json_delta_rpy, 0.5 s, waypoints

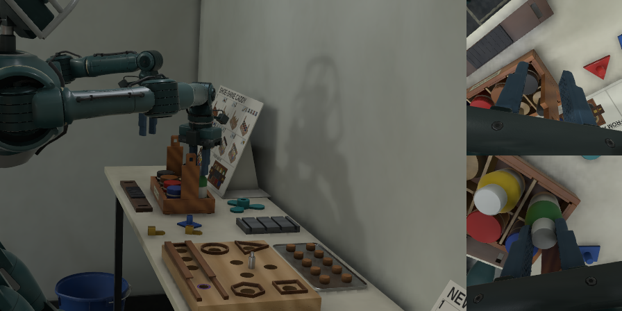R 524 73 115, 2 2 -100, 66 -75 0, 26. L 430 337 174, -1 0 -100, 74 67 0, 36. Base. Camera 16 -1821 574, 30 93 -21, 95 -29 5

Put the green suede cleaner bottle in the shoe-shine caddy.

{"right": {"position": {"x": -0.6, "y": -0.2, "z": -13.4}, "rotation": {"roll": 0.0, "pitch": -0.1, "yaw": 0.0}, "grip": 0.00}, "left": {"position": {"x": -0.1, "y": 0.0, "z": 0.0}}, "base": {"forward": -0.1, "left": 0.1, "turn_left": 0.0}}
